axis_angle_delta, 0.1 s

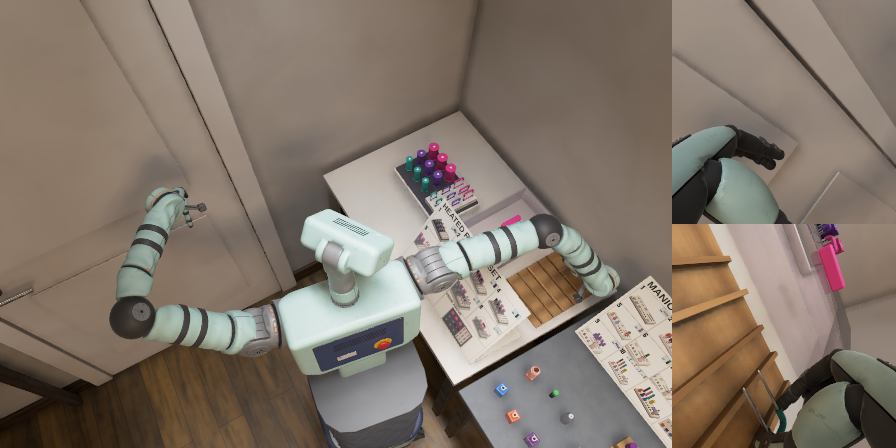R 23 -745 42, 8 -34 -94, 98 19 2, 13, tips 13 22 105, 12 59 105, 5 36 58. L 440 329 414, 0 1 -100, -100 0 0, 81, tips 13 10 103, 18 -89 104, 3 -90 105. Base. Camera -431 72 1617, 49 -9 -87, -32 -95 -8

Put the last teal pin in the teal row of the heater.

right position: 0.7 3.0 1.0; rotation: 0.86 -0.21 0.47 0.3; gripper: 0.0; thumb: 0.0 0.4 -0.1; index: 0.0 -0.4 -0.1; middle: 0.0 0.0 0.0
left position: 0.0 0.1 0.0; rotation: -0.99 0.13 -0.05 0.1
base: 0.0 0.0 0.0
